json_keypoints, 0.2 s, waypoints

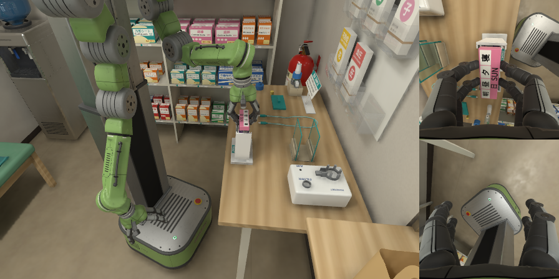R 161 -272 604, 17 23 -96, -58 -76 -29, 126, tips 18 -74 147, 18 74 147, -18 74 147, -18 -74 147. L 392 127 943, 10 4 -99, -93 -36 -10, 30, tips 19 24 146, 18 -23 146, -18 -23 146, -18 24 146. Base. Camera 637 -603 1508, -36 66 -66, 89 46 -3
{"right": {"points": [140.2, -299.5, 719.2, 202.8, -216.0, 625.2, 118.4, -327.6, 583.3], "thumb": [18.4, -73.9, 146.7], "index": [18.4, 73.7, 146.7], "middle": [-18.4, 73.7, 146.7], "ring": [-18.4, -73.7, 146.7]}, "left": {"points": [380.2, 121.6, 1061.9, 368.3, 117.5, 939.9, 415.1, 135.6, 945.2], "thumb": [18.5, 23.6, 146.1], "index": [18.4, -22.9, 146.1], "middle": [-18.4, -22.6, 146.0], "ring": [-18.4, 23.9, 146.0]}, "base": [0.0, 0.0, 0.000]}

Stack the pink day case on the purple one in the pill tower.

{"right": {"points": [139.9, -299.5, 719.4, 202.5, -215.9, 625.4, 118.1, -327.5, 583.4], "thumb": [18.4, -73.8, 146.7], "index": [18.4, 73.6, 146.7], "middle": [-18.4, 73.6, 146.7], "ring": [-18.4, -73.6, 146.7]}, "left": {"points": [380.7, 123.1, 1052.1, 374.9, 120.8, 930.9, 407.8, 133.5, 934.3], "thumb": [18.5, 7.7, 140.6], "index": [18.4, -0.5, 137.8], "middle": [-18.4, -0.3, 137.9], "ring": [-18.4, 1.7, 137.9]}}
